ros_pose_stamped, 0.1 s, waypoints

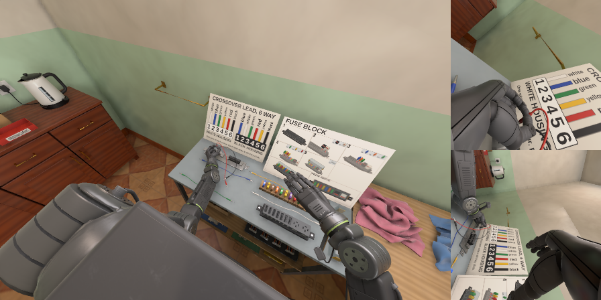R 418 -65 243, 73 27 -63, 11 86 50, 81, tips 13 -10 103, 18 89 104, 3 90 105, -11 90 102, -24 88 86. L 587 343 67, 99 -14 9, -16 -96 23, 0, tips 15 -34 90, 16 -45 92, 5 -37 53, -9 -36 47, -19 -35 43. Base. Head 29 50. Camera 120 37 700, 56 31 -77, 48 -88 0
right_pose: {position: {x: 0.4177, y: -0.0648, z: 0.2433}, orientation: {x: 0.151, y: 0.891, z: 0.215, w: 0.371}}
right_gripper: {position: 0.0806}
right_thumb: {thumb_x: 0.0126, thumb_y: -0.0104, thumb_z: 0.1033}
right_index: {index_x: 0.0177, index_y: 0.0890, index_z: 0.1043}
right_middle: {middle_x: 0.0033, middle_y: 0.0897, middle_z: 0.1053}
right_ring: {ring_x: -0.0105, ring_y: 0.0899, ring_z: 0.1022}
right_little: {little_x: -0.0236, little_y: 0.0879, little_z: 0.0857}
left_pose: {position: {x: 0.5874, y: 0.3432, z: 0.0669}, orientation: {x: 0.673, y: 0.030, z: 0.726, w: 0.136}}
left_gripper: {position: 0.0000}
left_thumb: {thumb_x: 0.0154, thumb_y: -0.0338, thumb_z: 0.0903}
left_index: {index_x: 0.0159, index_y: -0.0451, index_z: 0.0921}
left_middle: {middle_x: 0.0055, middle_y: -0.0375, middle_z: 0.0531}
left_ring: {ring_x: -0.0085, ring_y: -0.0364, ring_z: 0.0468}
left_little: {little_x: -0.0186, little_y: -0.0351, little_z: 0.0431}
base: {forward: 0.0000, left: 0.0000, turn_left: 0.000}
head: {pan: 0.504, tilt: 0.873}

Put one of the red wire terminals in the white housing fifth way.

right_pose: {position: {x: 0.4178, y: -0.0647, z: 0.2433}, orientation: {x: 0.151, y: 0.891, z: 0.215, w: 0.371}}
right_thumb: {thumb_x: 0.0125, thumb_y: -0.0103, thumb_z: 0.1033}
right_index: {index_x: 0.0178, index_y: 0.0890, index_z: 0.1043}
left_pose: {position: {x: 0.5877, y: 0.3417, z: 0.0629}, orientation: {x: 0.674, y: 0.030, z: 0.726, w: 0.136}}
left_thumb: {thumb_x: 0.0184, thumb_y: -0.0536, thumb_z: 0.0758}
left_index: {index_x: 0.0206, index_y: -0.0242, index_z: 0.0731}
left_middle: {middle_x: 0.0054, middle_y: -0.0375, middle_z: 0.0540}
left_ring: {ring_x: -0.0086, ring_y: -0.0361, ring_z: 0.0469}
left_little: {little_x: -0.0175, little_y: -0.0340, little_z: 0.0446}
base: {forward: 0.0003, left: -0.0009, turn_left: 0.000}
head: {pan: 0.503, tilt: 0.873}
